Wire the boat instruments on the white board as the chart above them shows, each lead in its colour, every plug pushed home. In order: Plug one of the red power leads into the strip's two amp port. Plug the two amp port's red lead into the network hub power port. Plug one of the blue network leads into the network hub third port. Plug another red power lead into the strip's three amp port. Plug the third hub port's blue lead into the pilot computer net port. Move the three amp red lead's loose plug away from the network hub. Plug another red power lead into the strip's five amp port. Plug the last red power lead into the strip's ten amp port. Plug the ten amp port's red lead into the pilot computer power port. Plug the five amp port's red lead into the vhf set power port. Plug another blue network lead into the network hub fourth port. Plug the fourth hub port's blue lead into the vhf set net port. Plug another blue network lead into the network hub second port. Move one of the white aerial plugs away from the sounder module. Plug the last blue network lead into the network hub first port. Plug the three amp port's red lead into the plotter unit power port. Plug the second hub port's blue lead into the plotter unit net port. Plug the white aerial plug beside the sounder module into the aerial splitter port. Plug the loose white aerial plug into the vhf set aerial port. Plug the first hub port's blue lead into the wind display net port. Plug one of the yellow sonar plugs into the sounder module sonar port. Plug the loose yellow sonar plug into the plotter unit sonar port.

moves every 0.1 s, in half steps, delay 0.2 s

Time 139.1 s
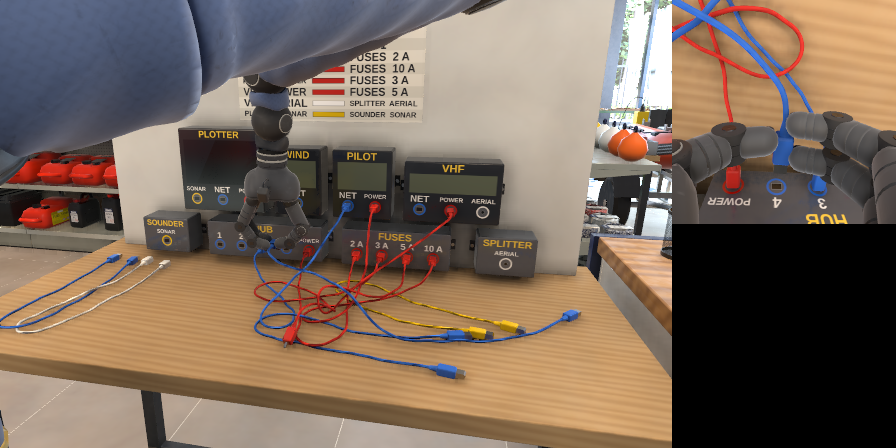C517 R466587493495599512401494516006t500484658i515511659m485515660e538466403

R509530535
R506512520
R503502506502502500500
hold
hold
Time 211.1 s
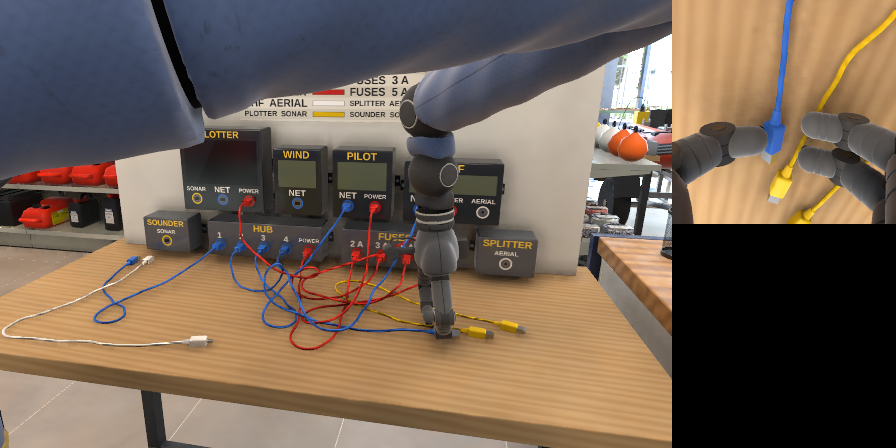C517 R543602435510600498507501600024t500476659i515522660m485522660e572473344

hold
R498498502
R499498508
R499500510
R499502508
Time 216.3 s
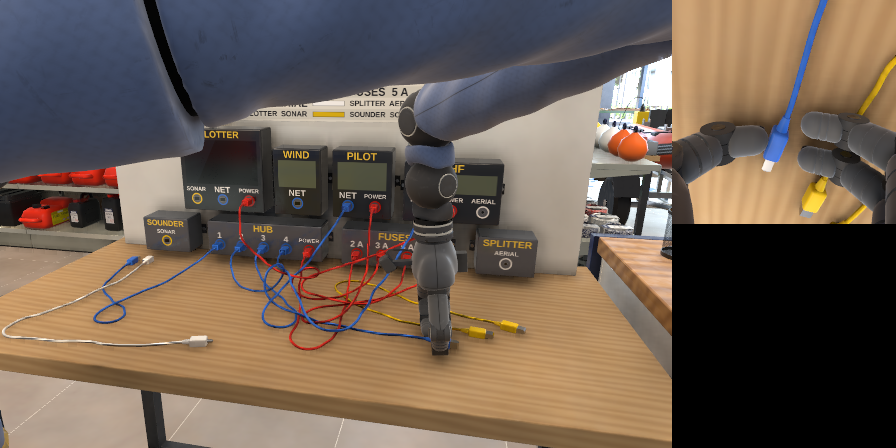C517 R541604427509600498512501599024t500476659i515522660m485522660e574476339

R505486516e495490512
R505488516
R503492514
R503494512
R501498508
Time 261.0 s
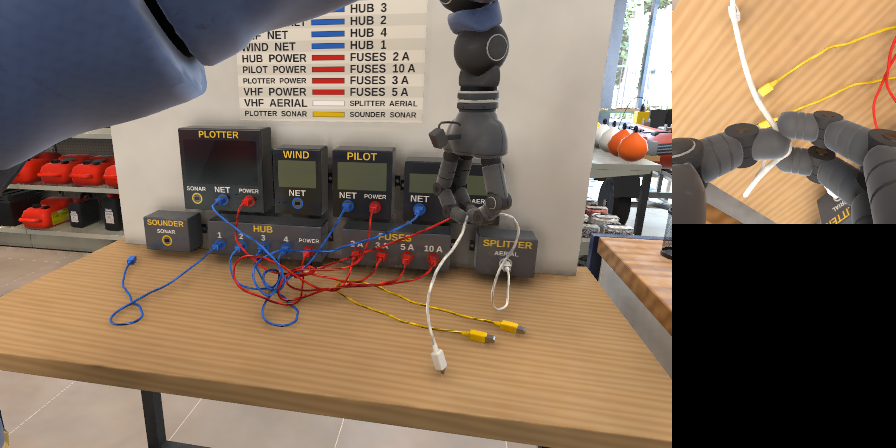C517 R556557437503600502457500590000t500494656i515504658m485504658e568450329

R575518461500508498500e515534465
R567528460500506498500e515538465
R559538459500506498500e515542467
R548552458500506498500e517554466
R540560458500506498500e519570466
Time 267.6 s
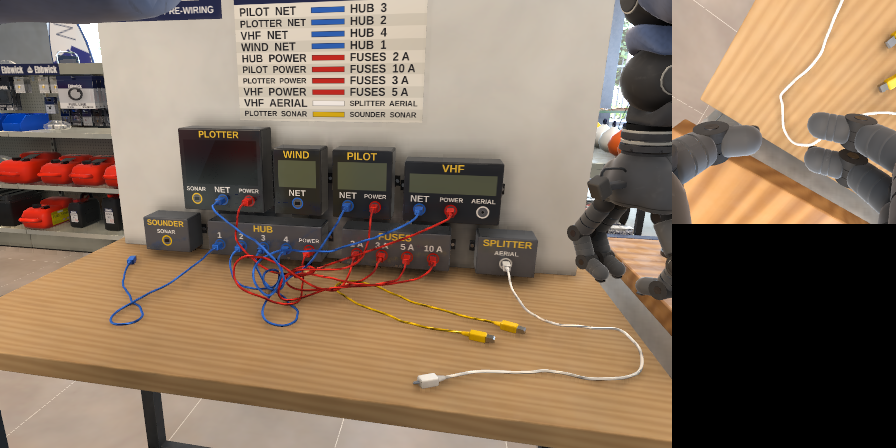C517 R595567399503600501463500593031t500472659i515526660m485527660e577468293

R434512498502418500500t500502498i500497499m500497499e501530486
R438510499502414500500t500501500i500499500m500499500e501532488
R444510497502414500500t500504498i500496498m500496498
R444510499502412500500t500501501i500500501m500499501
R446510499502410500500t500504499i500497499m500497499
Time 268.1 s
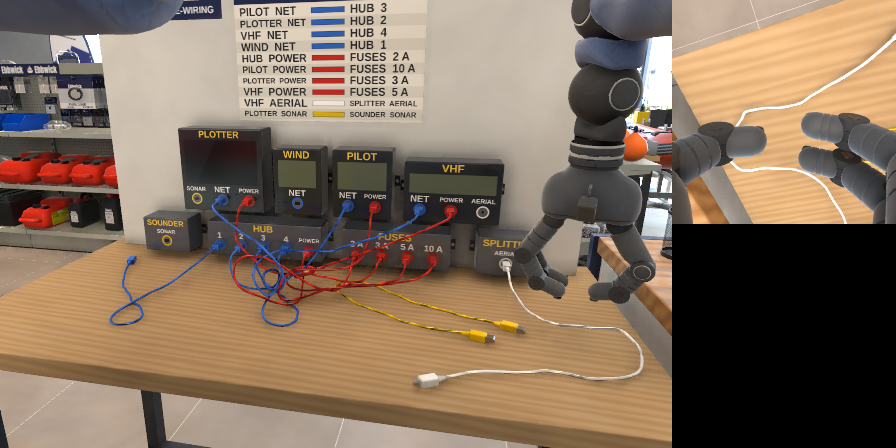C517 R579571400503600504411501546025t500475658i515522660m485523660e577473290

R446508501502408500500t500500501i500502501m500501501
R446508501502410500500
R448508501502410502500i500502501
R448510499502410502500e500496502
R448510499504410502500e499490506
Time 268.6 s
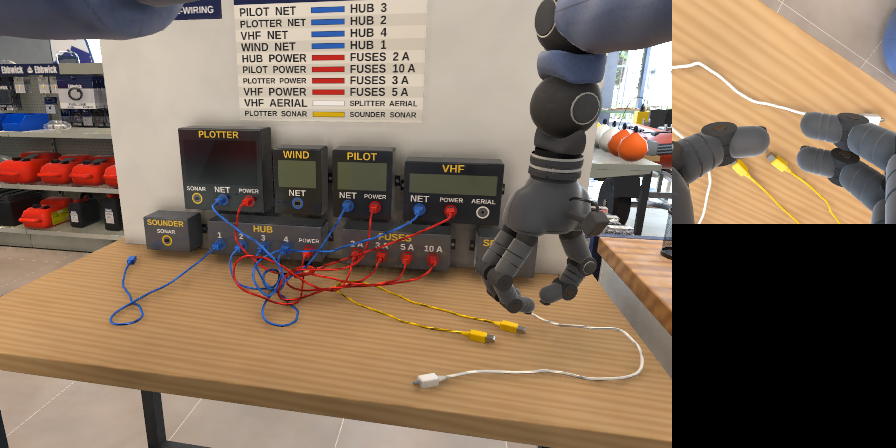C517 R565575400499600506406501466023t500477658i515522660m485522660e577475289

R446510501504408502500e501490512
R446510501502408502500e502488522
R442514499500410502500e503482532
R442516499500412502500e503482534
R440522497502414502500e500480540
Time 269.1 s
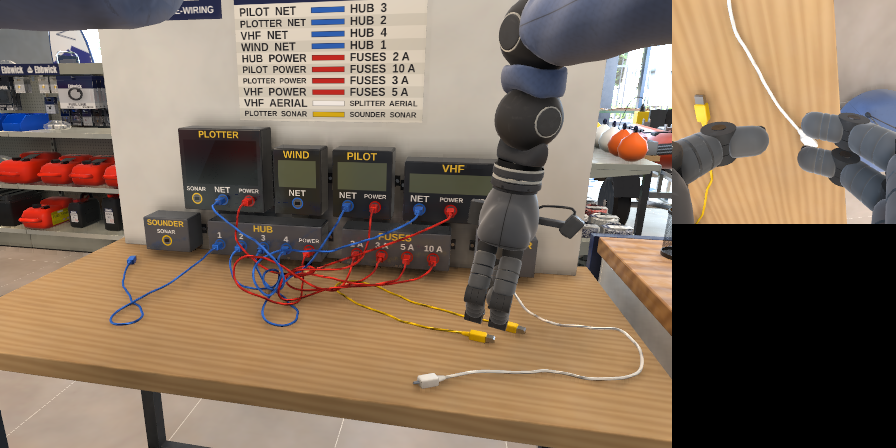C517 R552579401493600504463501407023t500476658i515523660m485522660e578472293

R439526495502420502500
R447528497502434502500e501496534
R457528494500452502500e502514526
R476518496500472502500e503516510
Re500510502
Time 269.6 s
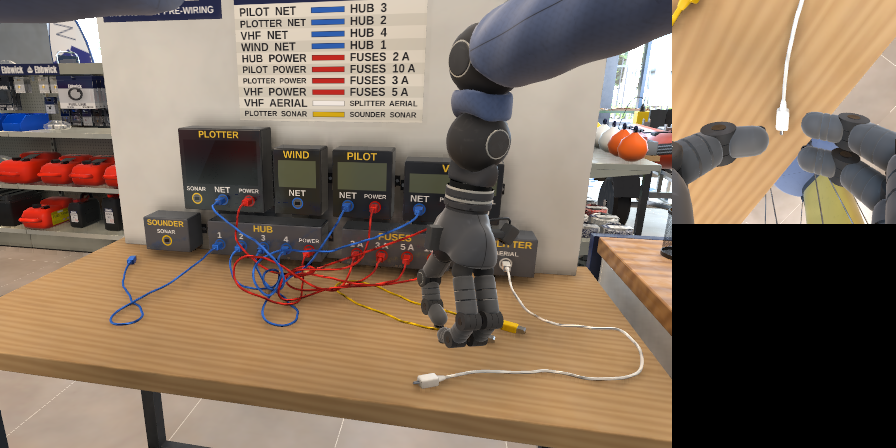C517 R537586400491600498532501405023t500476658i515523660m485522660e578467304

hold
hold
R498520498500504500500e502518498
R498544498e502528504
R498558498500504500500e503522508
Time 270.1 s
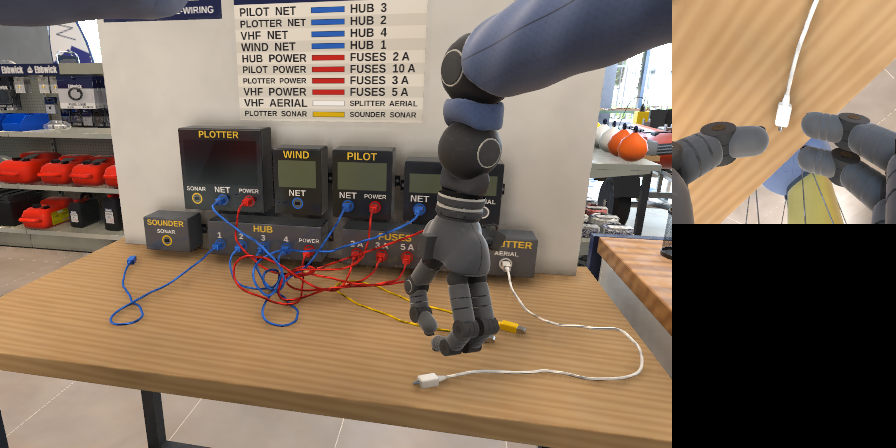C517 R535588400491600497540501408023t500476658i515523660m485522660e578468307

R498556500
R498544500
R498528498502502498500
R498512498
hold
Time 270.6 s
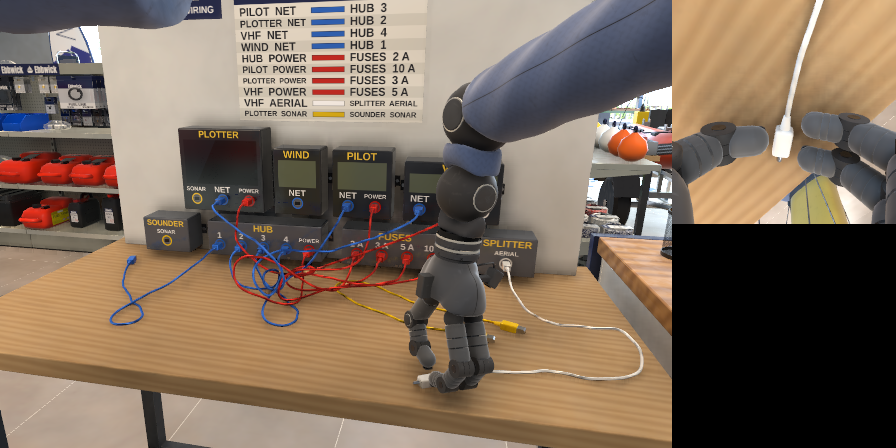C517 R535602400491599497537500407023t500476658i515523660m485522660e579472311

hold
hold
R498498500t500505500i500496500m500496500e500512498
R496500500i500495500m500495500e501518494
Rt500505500i500495500m500495500e500510498
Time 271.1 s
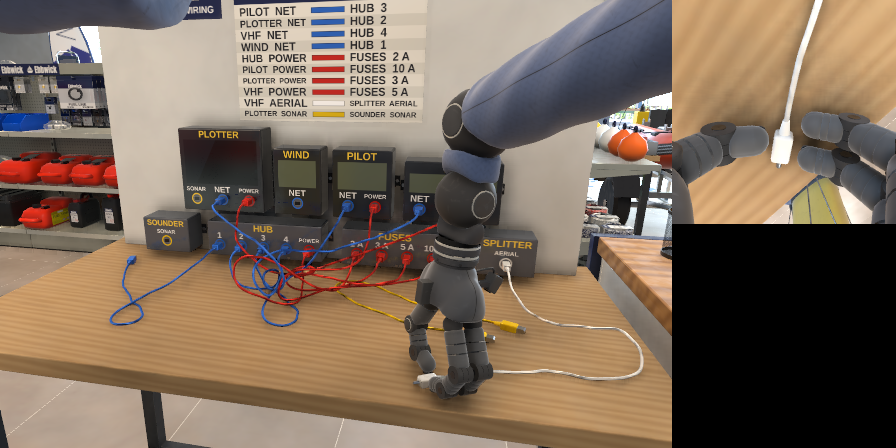C517 R535604400491600497537501407023t500476658i515523660m485522660e579473311

R498498498t500503500i500495500m500495500
Rt500503500i500495500m500495500
R498498498t500499500i500495500m500495500
Rt500498500i500495500m500501500
Ri500495500
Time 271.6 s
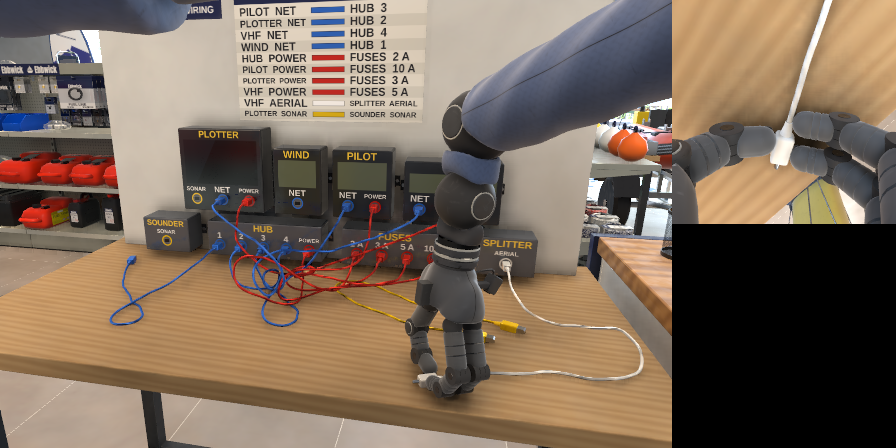C517 R535604400491600498537501407011t500482659i515515660m485516661e579475310

Rt500501499i500499499m500499499
Rt500510495i500494496m500491496
Rt500518490i500488492m500484492
Rt500523485i500482488m500480488
Rm500480489
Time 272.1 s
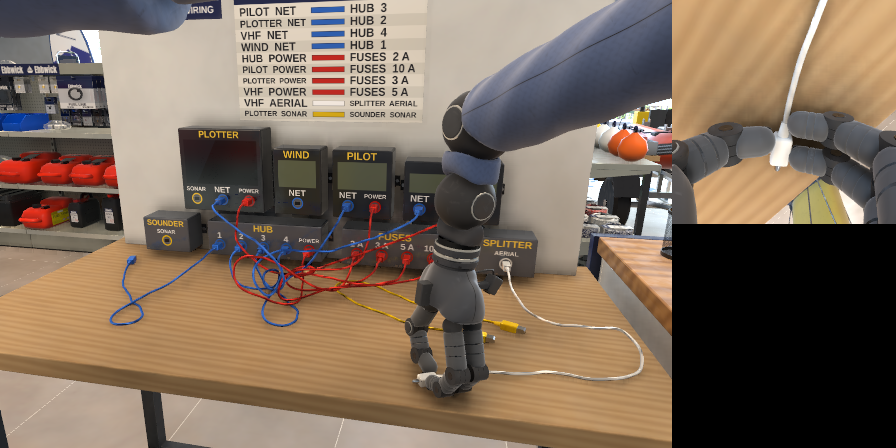C517 R535604400491600497537501407008t500482658i515512660m485515660e579475310

Ri500483490
R498494500t500522485m500479489
R498476498i500483490
R500456500500502500500t500523485
R511438509500512500500
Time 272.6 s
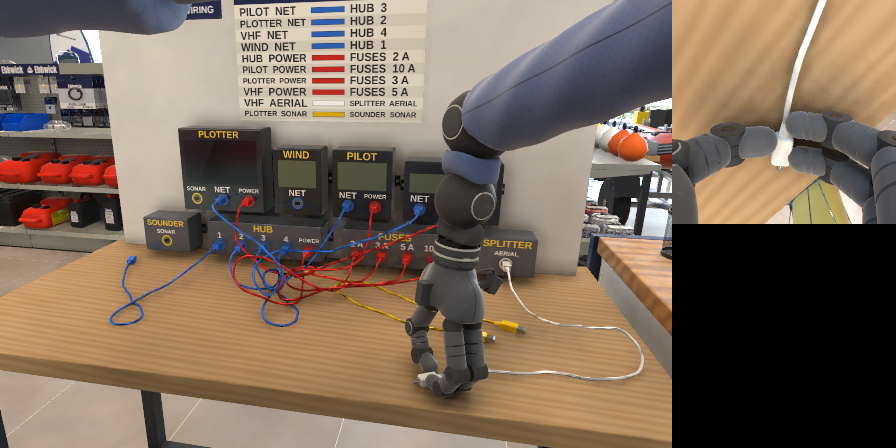C517 R535604400491600497537501407006t500483658i515510659m485514660e579475310

R524428522498526500500
R546426538498542500500
R563428555498554500500
R574432562496564500500
R578436565496570500500
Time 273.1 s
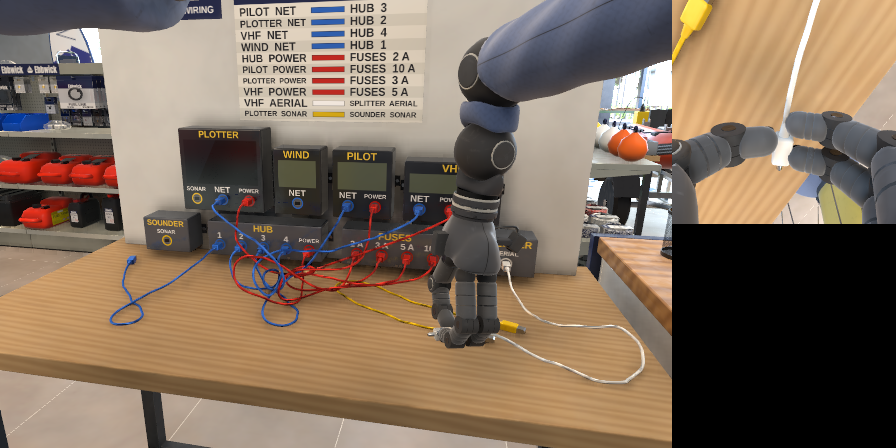C517 R543587406490600500514501401006t500483658i515510659m485515660e579473307

R578438565496576500500
R576438568498580500500
R569442574498584498500e496472547
R560446585498584500500
R543452599498584500500
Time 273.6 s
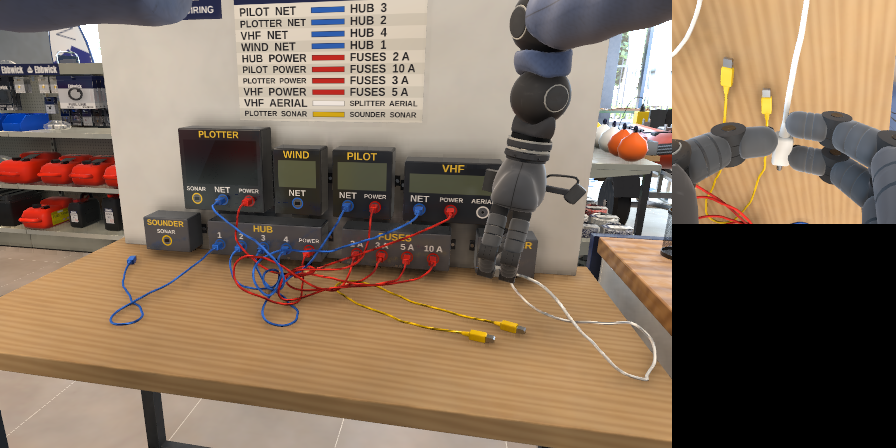C517 R564571424490599504448498415006t500483658i515510659m485515660e578468313

R526462608498582500500
R506472616498578500500e481476602
R492482615500572500500e477480604
R486492614500564500500e475490601
R487502606502554500500e473500599
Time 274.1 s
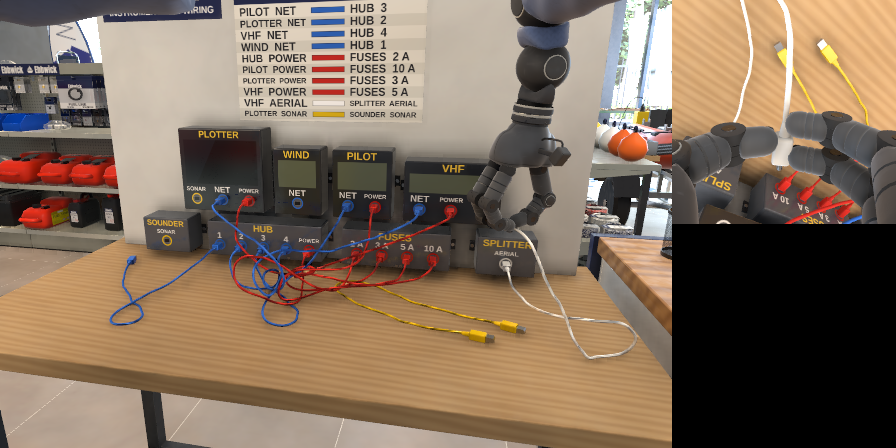C517 R573562452492599508404495474006t500483658i515510659m485515660e575461335

R494514593502542500500
R501524574502530500500
R503526556502516498500
R503522538
R502512518
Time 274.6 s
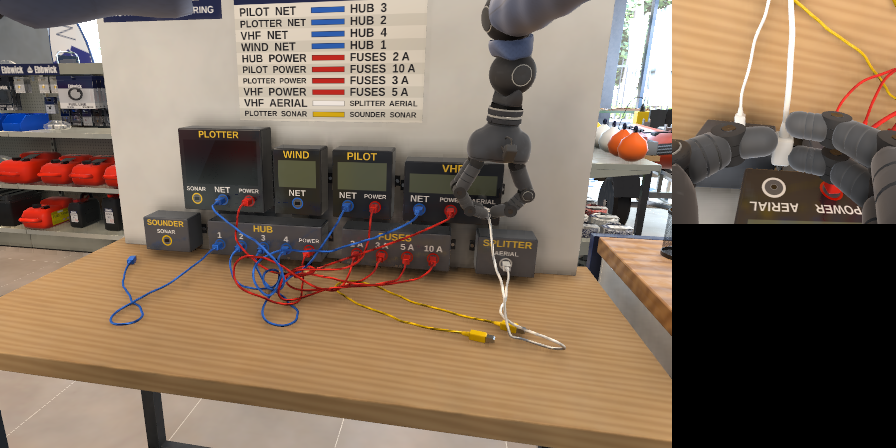C517 R572565477495599510401494514006t500483658i515510659m485515660e568460360

R500502504
hold
hold
hold
R499500510
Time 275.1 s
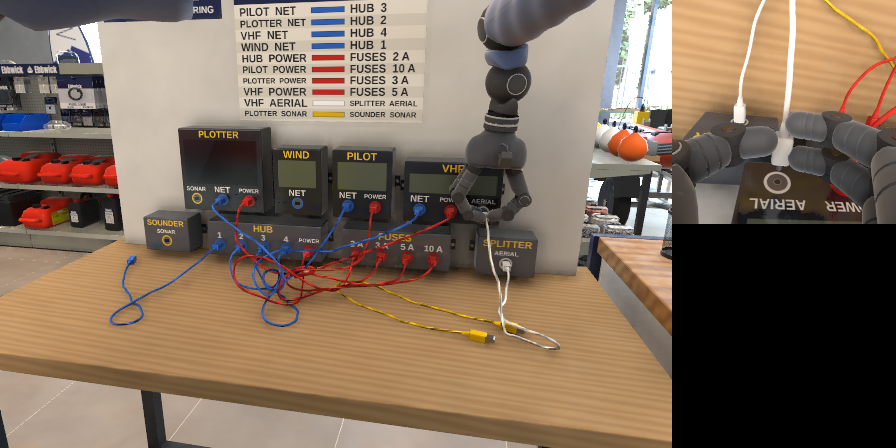C517 R573568481496599511401495515006t500483658i515510659m485515660e566462365

R500502520
R500500524500502500500
R502498518
R501496508
hold
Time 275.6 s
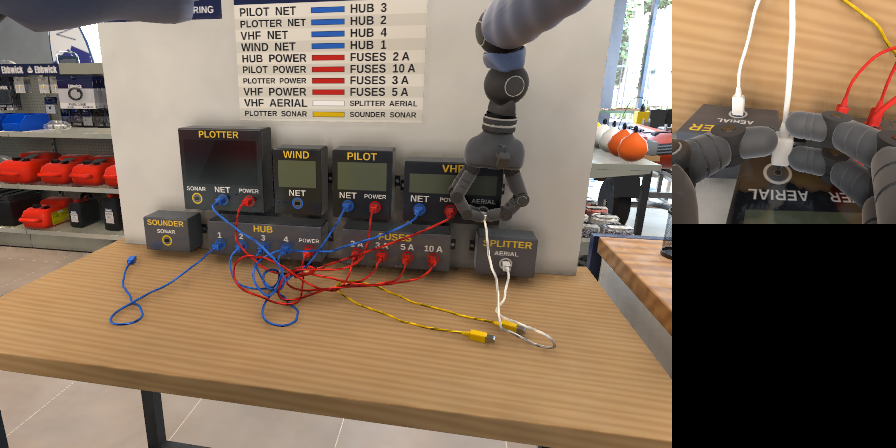C517 R574569486496599511401494515006t500483658i515510659m485515660e565462369

Ri500482489m500478488
hold
R498496502
R499496506
R499496512
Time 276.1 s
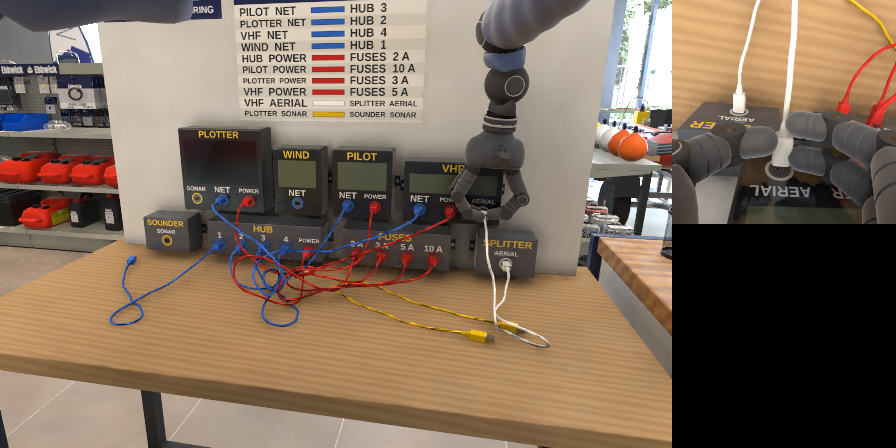C517 R574569486496599511401495516006t500484658i515510659m485515660e564462370

R499496516
R500496518
R501496516
R501496514
hold
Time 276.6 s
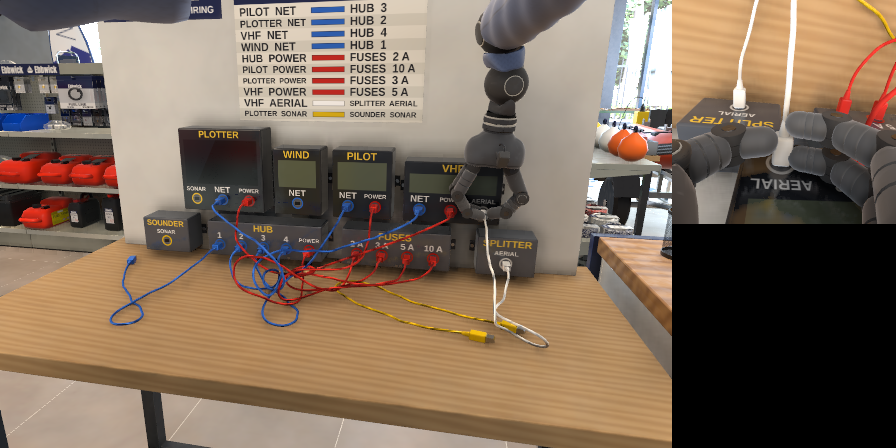C517 R574569488496599511401495516006t500484658i515510659m485515660e563462372

hold
R499498506
R496498498t500517489i500488492m500484491e500494498
Rt500506496i500499498m500495497e498496502
R496492498t500497500i500508500m500503499
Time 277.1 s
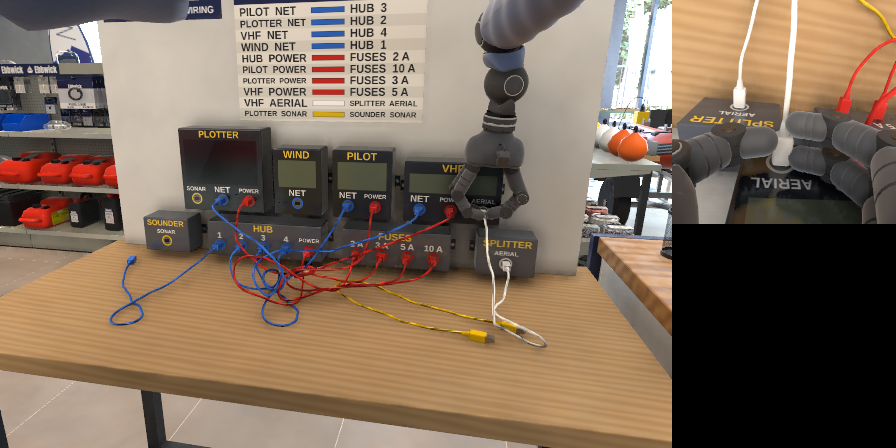C517 R574568488496599511401495516006t500484658i515510659m485515660e563462372

R493476495t500496500i500509501m500505499
R487458489t500496501i500509502m500504500
R459450488500498500500i500504501
R427454496m500501500e494470501
R398470505498496500500e484464520
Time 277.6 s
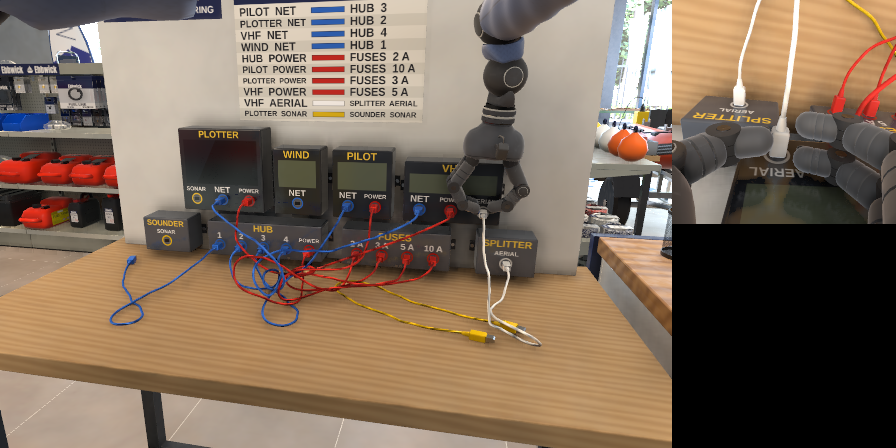C517 R573564487496599511401495515017t500479659i515519660m485519660e564460370

R383482514498496500500t500501500e479476534
R375494519498494500500e479494538
R375496519500494500500e479498538
R375496519500494500500e474498546
R375496519500494500500e472500549
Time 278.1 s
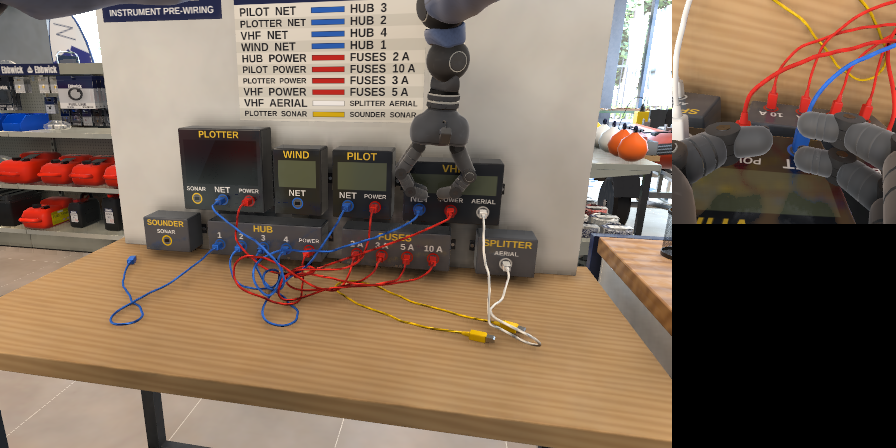C517 R545558490497599510401495511017t500480659i515520660m485519660e561453373

R373498519500492500500e467498555
R373496519500492500500e465498555
R375496519500492500500e461500558
R375498519500492500500e457500560
R375498519500492500500e445478563
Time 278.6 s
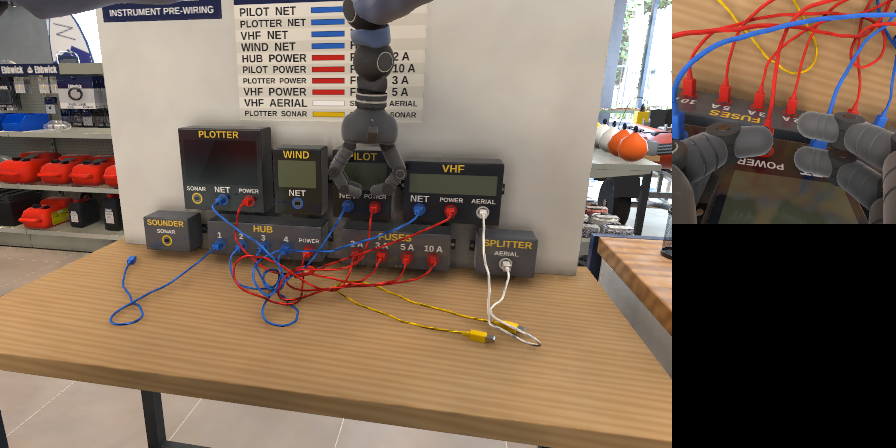C517 R512558496497599510400497505017t500480659i515520660m485520660e553450386

R375496519500492500500e437466564
R373496519500492500500e437480564
R373496519500492500500e439496564
R377498519500492500500e437502564
R377496519500492500500e433502562
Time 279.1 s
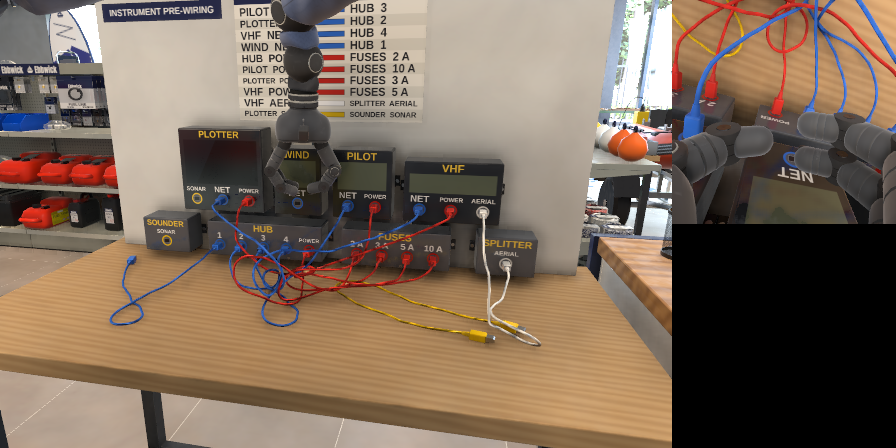C517 R479558502497599510400498498017t500480659i515520660m485520660e538444402

R375496519500492498500e427504563
R375496519500492498500e421504563
R373496519500492500500e421504559
R375498519502492500500e419508557
R375502519502492500500e413508556
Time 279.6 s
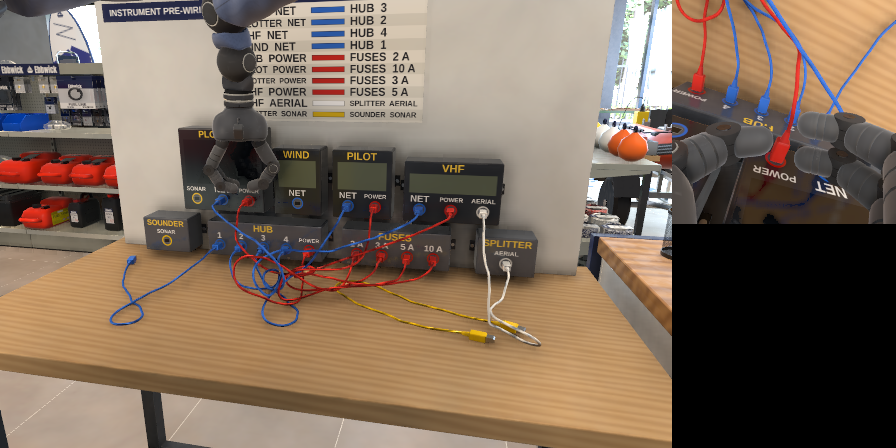C517 R446558508498600509400499491017t500480659i515520660m485520660e519443419

R377508521500492500500e408510554
R379520519500494500500
R383534518502494500500
R391554516502494498500
R399568515502494498500e408548544
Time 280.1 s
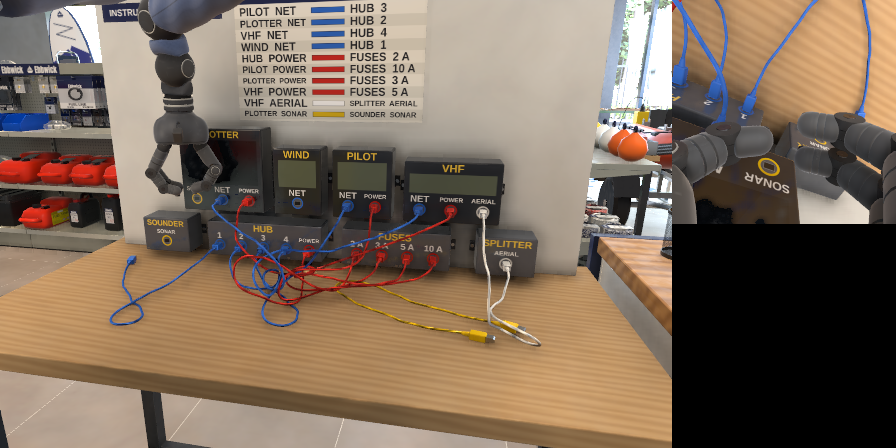C517 R414562514498600509401500484017t500480659i515520660m485520660e495445434

R407576514502494500500e415552538
R415572514
R423562511502496500500
R434550508502496500500
R446538507
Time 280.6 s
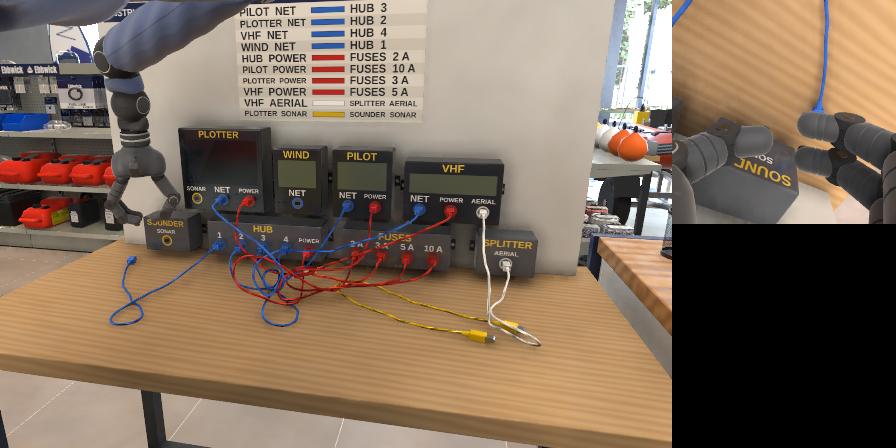C517 R389580518499600509402501480017t500480659i515520660m485520660e472457445

R458526504
R476512502
R490502499
hold
hold
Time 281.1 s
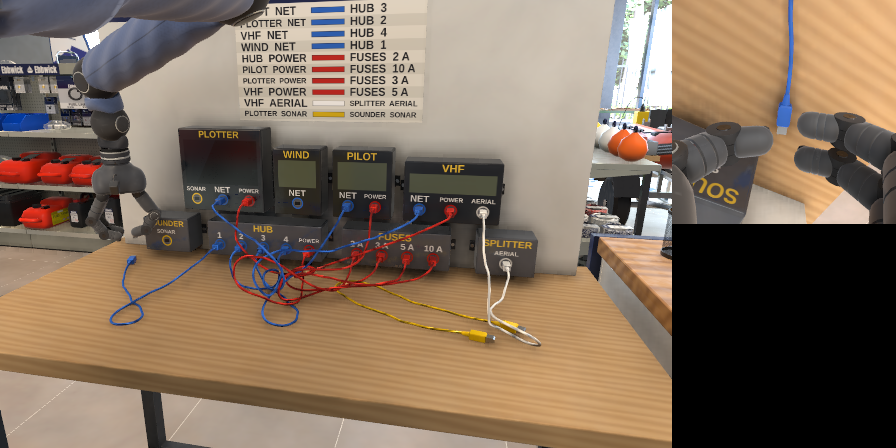C517 R378588520499600509402501478017t500480659i515520660m485520660e460464448

hold
hold
R498520498500498500500t500496500i500503500m500503500
R498544498e488530505
R498560496500498500500e486536505
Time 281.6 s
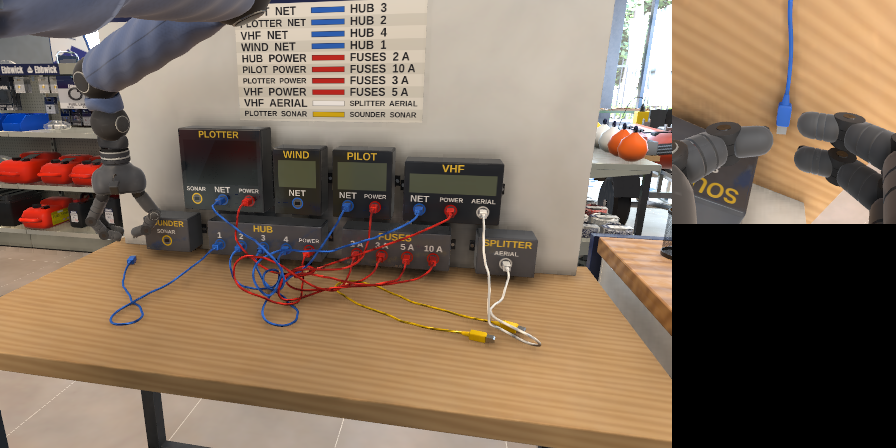C517 R378588520498600510402501478017t500480659i515520660m485520660e460464448

R496558496500498500500e486540505
R498546496
R498530498
R498514498
R498502498
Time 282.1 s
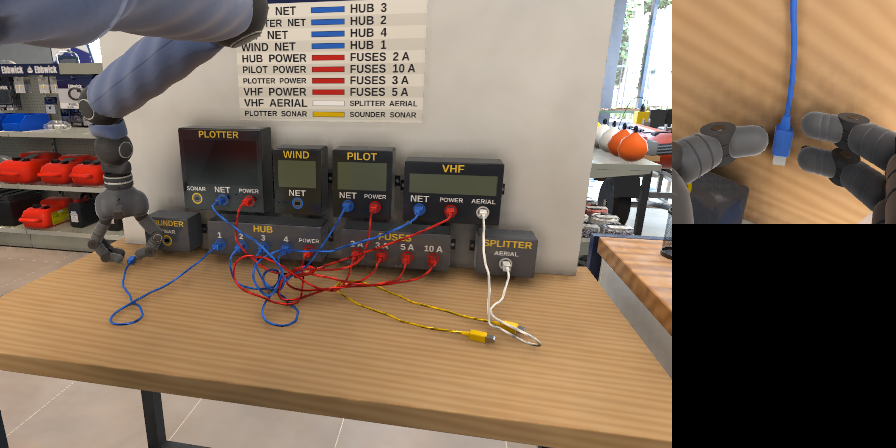C517 R378603519498600509403501477024t500476659i515522660m485522660e458472449

hold
hold
R498500498t500506500i500496500m500496500
R498502498t500507500i500495500m500495500
Ri500495500
Rt500504500i500495500m500495500
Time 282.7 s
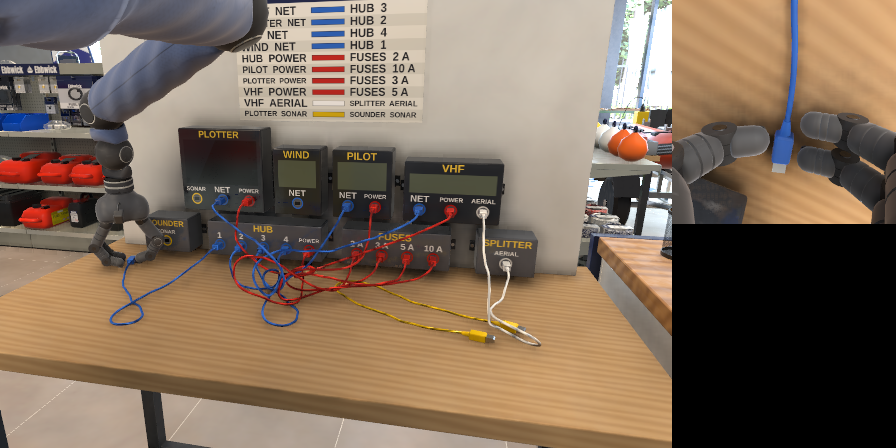C517 R378604519498600509403500476020t500479659i515521660m485521660e458474450

Ri500495500m500495500
Rt500498499i500495500m500501500
Rt500497499i500495500m500501500
Rt500504497i500497498m500496498
Rt500514493i500491495m500488495
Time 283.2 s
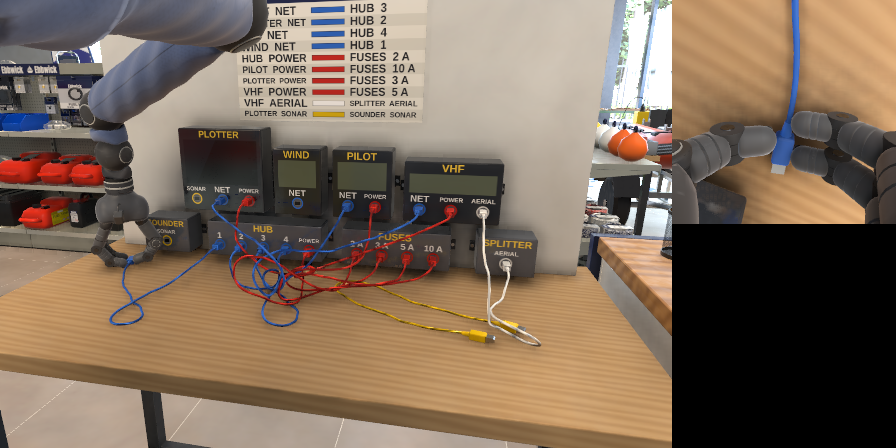C517 R378604519498600509403500476011t500482659i515514660m485517660e458474450

Rt500522487i500486490m500482490
Rt500522485i500483489m500480489
Rt500522485
hold
hold
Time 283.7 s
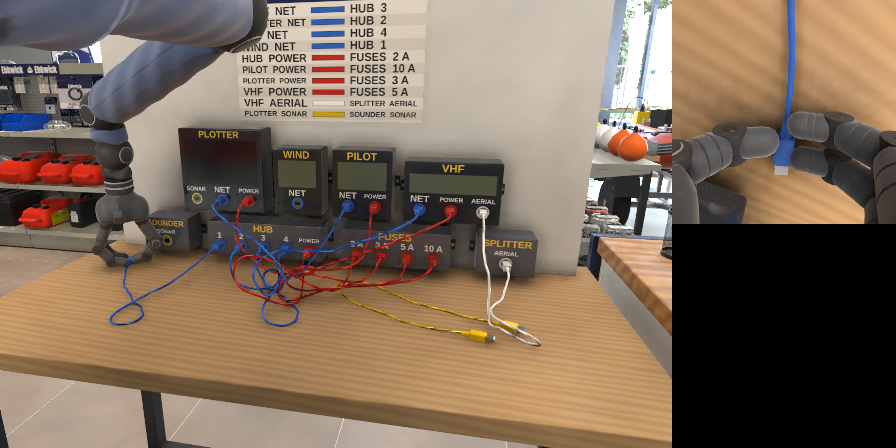C517 R378604519498600509403500476007t500484658i515511659m485516659e458474450

R498478498t500522485
R498454498
R498430500
R500416498500504500500
R502398496500506500500e505442493
R510386495500508500500e513432489
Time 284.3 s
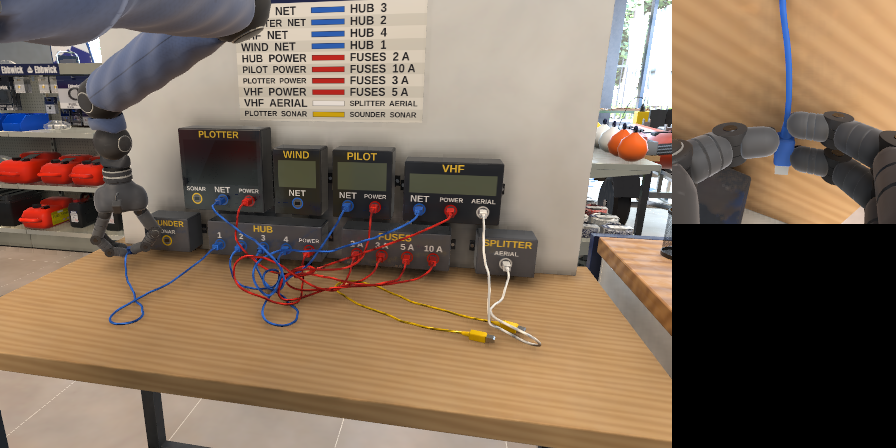C517 R378596520498600510403500476006t500485658i515511659m485516660e459469449

R527386490500510500500e533432483
R551396483500512500500
R578418477500512500500
R598444469498512500500
R609466466498512500500e589452460
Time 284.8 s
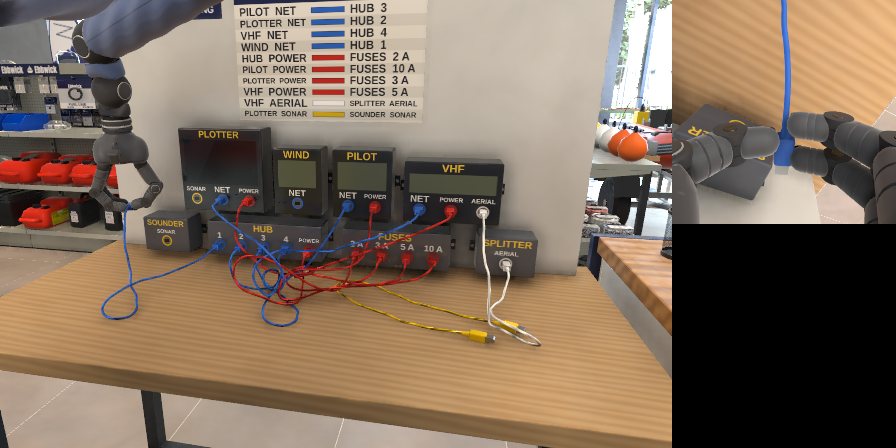C517 R384568518499599511401500484006t500485658i515511659m485516660e468451445

R613478464498514500500e586446454
R613482462500514500500e592468454
R613486464500514500500e598494453
R615492464498514500500e596502451
R615496464498512500500e592504450
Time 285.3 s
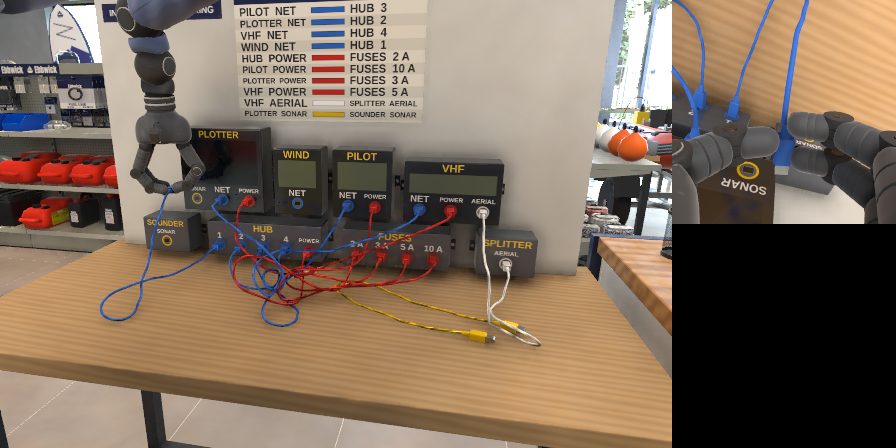C517 R412559509499599512400500496006t500485658i515511659m485516660e493440433

R613496464500512500500e590502446
R611498464500512500500e587504442
R611500464500512500500e583508440
R611506466500512500500e579512439
R608516468500510500500e571518444
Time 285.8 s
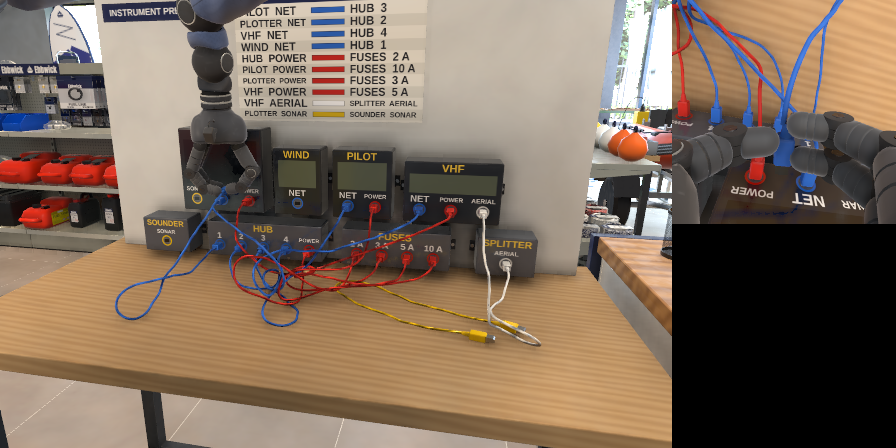C517 R444558499500599512400499508006t500485658i515511659m485516660e519439418

R598526475500508498500
R575530503500506498500
R551532530500504498500
R526524544
R512512541
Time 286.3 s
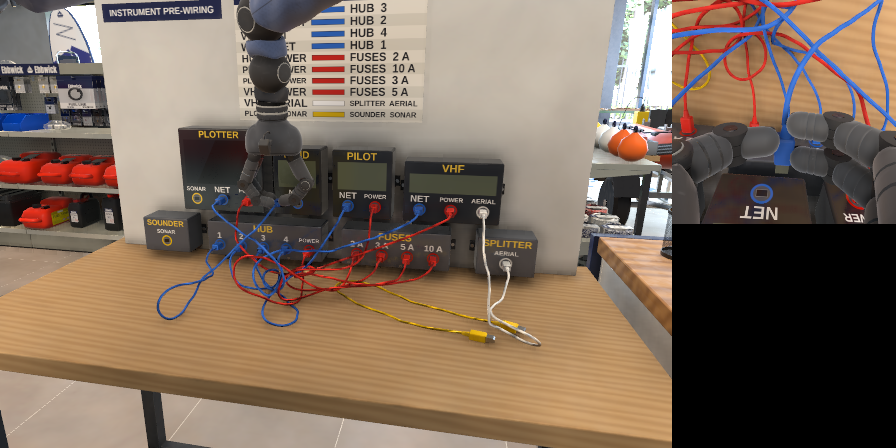C517 R471564494500599513401498516006t500485658i515511659m485516660e536444404

R502504524
R499498506
hold
hold
hold
